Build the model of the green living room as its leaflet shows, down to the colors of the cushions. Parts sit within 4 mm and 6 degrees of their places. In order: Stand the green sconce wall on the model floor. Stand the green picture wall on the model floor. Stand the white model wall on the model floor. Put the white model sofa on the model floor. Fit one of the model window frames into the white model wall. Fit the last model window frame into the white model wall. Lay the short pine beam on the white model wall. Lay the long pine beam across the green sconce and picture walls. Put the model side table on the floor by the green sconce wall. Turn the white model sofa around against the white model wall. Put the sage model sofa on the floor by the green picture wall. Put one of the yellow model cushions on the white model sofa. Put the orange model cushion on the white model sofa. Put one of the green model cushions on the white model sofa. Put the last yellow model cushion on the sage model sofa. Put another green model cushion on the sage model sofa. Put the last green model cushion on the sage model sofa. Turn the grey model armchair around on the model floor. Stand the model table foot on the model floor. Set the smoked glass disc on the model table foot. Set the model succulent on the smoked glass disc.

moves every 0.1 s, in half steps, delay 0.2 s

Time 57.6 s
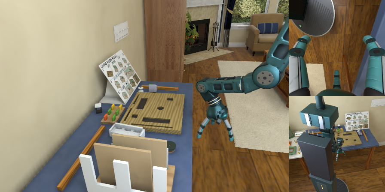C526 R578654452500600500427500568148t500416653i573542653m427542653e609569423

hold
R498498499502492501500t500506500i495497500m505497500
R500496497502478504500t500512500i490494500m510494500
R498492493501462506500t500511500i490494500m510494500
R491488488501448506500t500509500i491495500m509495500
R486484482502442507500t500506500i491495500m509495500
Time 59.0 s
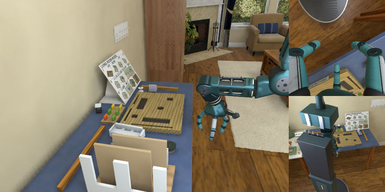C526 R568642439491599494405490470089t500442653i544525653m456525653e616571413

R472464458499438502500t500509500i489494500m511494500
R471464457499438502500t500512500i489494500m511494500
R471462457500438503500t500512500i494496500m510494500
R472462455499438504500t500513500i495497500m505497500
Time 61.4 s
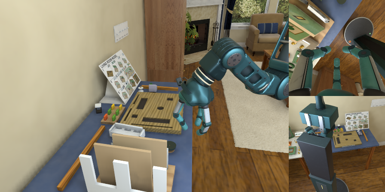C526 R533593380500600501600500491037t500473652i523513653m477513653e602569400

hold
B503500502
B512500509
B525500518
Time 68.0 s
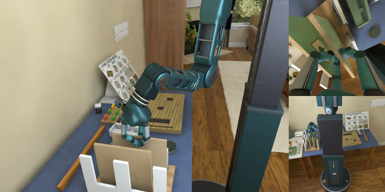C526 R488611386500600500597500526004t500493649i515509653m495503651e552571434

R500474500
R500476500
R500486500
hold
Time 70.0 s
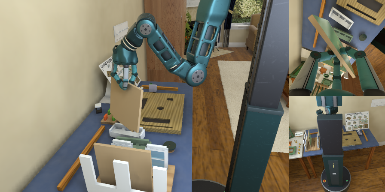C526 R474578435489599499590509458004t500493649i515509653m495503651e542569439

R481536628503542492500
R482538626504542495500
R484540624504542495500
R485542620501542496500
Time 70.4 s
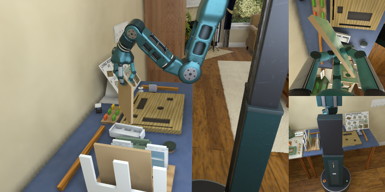C526 R471585460495600502576505435004t500493649i515509653m495503651e539569444

R487544614499540494500
R486546599498540496500
R489548578500538497500
R493542551500532497500
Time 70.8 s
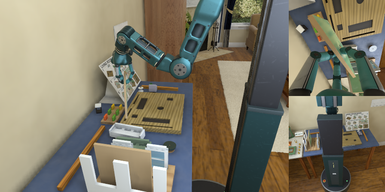C526 R468594486500600502552502415004t500493649i515509653m495503651e533566451

R496532525498524499500
R498518509500512500500
hold
hold
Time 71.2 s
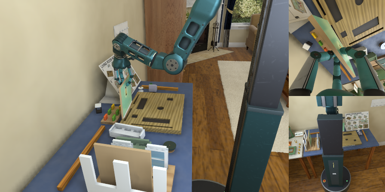C526 R466604499503600499529498404004t500493649i515509653m495503651e528564456

R501500498500500500500
hold
hold
R500506500498502499500
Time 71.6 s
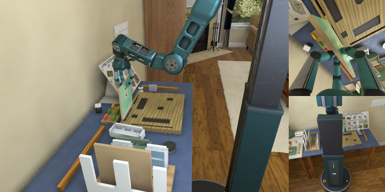C526 R466604499502600500529499404004t500493649i515509653m495503651e528564456

R498514499
R498516499
R500514500
R502512501
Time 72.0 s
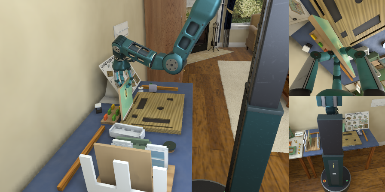C526 R466606499503600499528498404004t500493649i515509653m495503651e528564456

R501512498
R501510498
R500508500
hold
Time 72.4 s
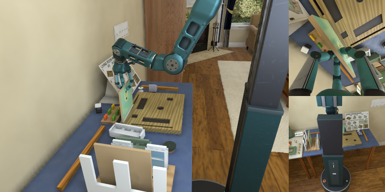C526 R466610499503600499528498404004t500493649i515509653m495503651e529564456

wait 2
Rt500511493i474485482m521488483
Rt500499498i487492491m506496493
R500500500t500485503i502501498m489507500
Rt500482504i508505500m482510502
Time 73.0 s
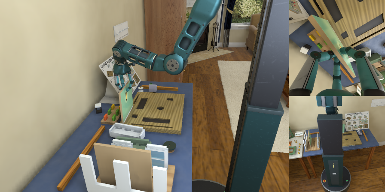C526 R466611499503600499528498404004t500493649i515509653m495503651e529564456

Rt500481504i509505500m481511502
Rt500491502i507504501m487508502
Rt500497500i503501500m496503500
Rt500501500
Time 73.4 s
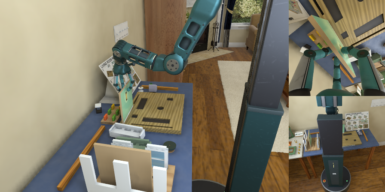C526 R466611499503600499528498404035t500473653i522513652m478513652e529564456

Rm501499500
hold
hold
hold
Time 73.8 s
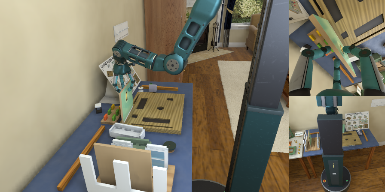C526 R466611499503600499528498404038t500473653i524514652m476514652e529564456

R500488500
R500470500
R500456500
R500452500
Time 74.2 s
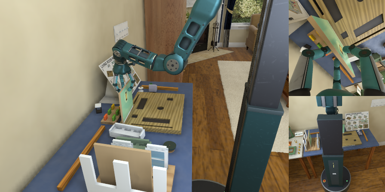C526 R466610499503600499528498404038t500473653i524514652m476514652e529564456

R501458493500492497500
R500470480501482498500
R498480458500474500500
R500484429498466499500
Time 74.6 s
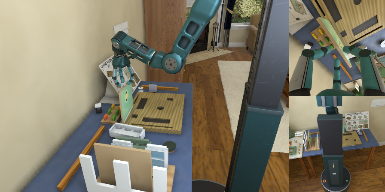C526 R466600498503600499530498405038t500473653i524514652m476514652e527563457

R501488404498462499500
R503494386498462499500
R504496378498462499500
R505498374497462500500
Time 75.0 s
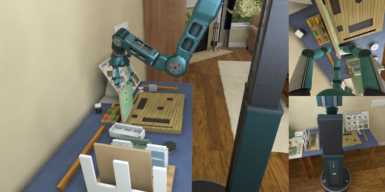C526 R466596480504600500555498417038t500473653i524514652m476514652e532566449

R506500373497462500500
R506502373497462500500
R507502371497462500500
R507502371496462499500
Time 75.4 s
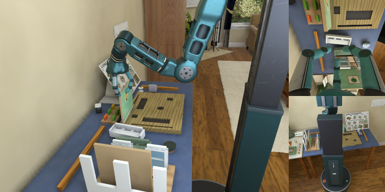C526 R467596456504600501575498433038t500473653i524514652m476514652e537568442

R509502372496460499500
R510502371496460502500
R510500371496462502500
R510500371496462502500
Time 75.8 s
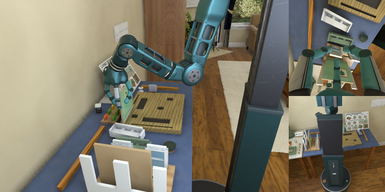C526 R470596424503600501593497462038t500473653i524514652m476514652e540569434

R510502371496460502500
R512504372496458502500
R510506383496460502500
R509510401498462503500
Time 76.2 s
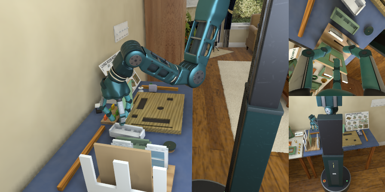C526 R472597399502600501599498488038t500473653i524514652m476514652e539567428

R507514427499466502500
R503516457499472502500
R500512480499480502500
hold
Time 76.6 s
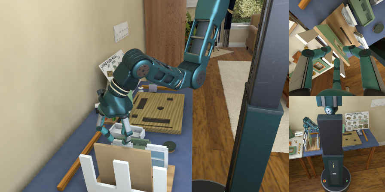C526 R474599376500600501598500520038t500473653i524514652m476514652e537565420

hold
hold
hold
R502514501
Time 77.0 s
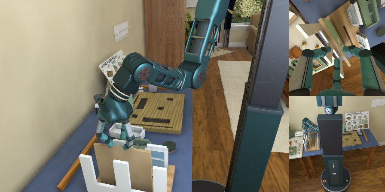C526 R474600374500600500597500526038t500473653i524514652m476514652e537565420

R502528501
R502534501
R500534500
R500530500
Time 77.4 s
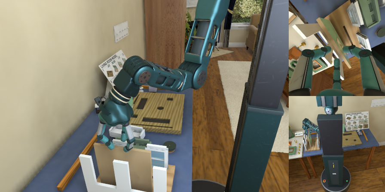C526 R474604374500600500597500526038t500473653i524514652m476514652e539566421

R500526500
R500518500
R502510501
R502504501
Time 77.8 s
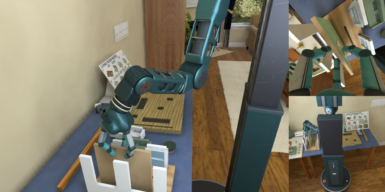C526 R474611374500600500597500525038t500473653i524514652m476514652e539567422

R500502500
hold
hold
Rt500503500i498499501m502499501
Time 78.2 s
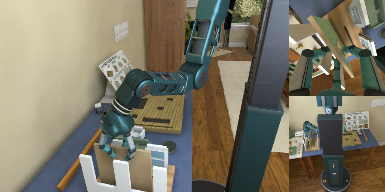C526 R474612374500600500597500525038t500473653i524514652m476514652e540567422

Rt500506500i497498501m504498501
Ri496498500m504498500
Rt500506500i495497500m505497500
Rt500505500i495497500m506497500
Rt500505500i495497500m505497500
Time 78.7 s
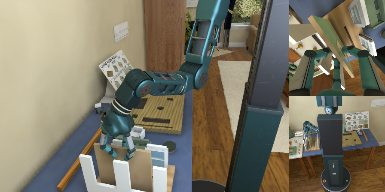C526 R474611374500600500597500525028t500480653i520512653m480511653e540567422

Rt500506500i495497500m506497500
Rt500505500i495497500m506497500
Rt500506500i495497500m506497500
Rt500506499i499500499m506497499
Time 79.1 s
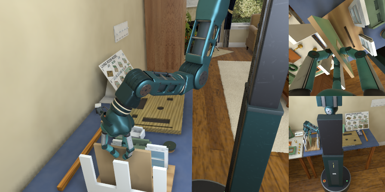C526 R474611374500600500597500525015t500486653i515509653m487508653e540567422

Rt500507499m501499499
Rt500507499
Rt500504498i492495497m506497497
Rt500511493i481489490m516491491
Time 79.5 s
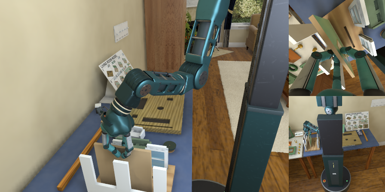C526 R474611374500600500597500525010t500492653i517510654m490506653e540567422

Rt500518488i472484482m525486483
Rt500520486i469482478m525485480
R500498500
R500494500
R500488500i470483479
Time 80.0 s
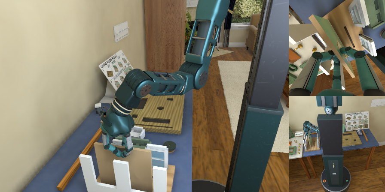C526 R474612375500600500597500525004t500494651i515509653m494503651e540567422

R500480500
R500476500
R500474500
R500476500
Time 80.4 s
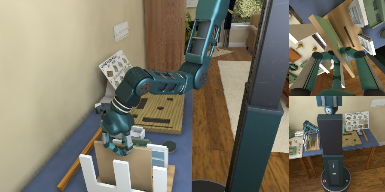C526 R474610375500600500597500526004t500494651i515509653m494503651e539567422

R500484500
hold
hold
hold
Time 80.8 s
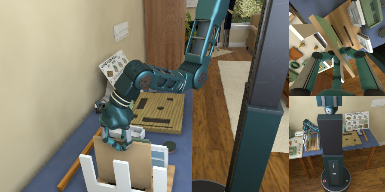C526 R474605375500600500597500525004t500494651i515509653m494503651e539566422

R496492505497512500500
R490488515494528501500
R476484540495540503500
R462480564493548505500
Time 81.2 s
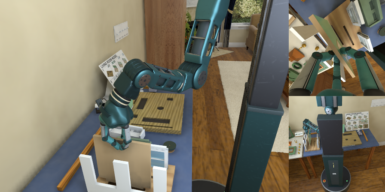C526 R474604375500600499598501519004t500494651i515509653m494503651e539566421

R449478587492554507500
R440480606494556508500
R441480611495552506500
R445482609496546505500
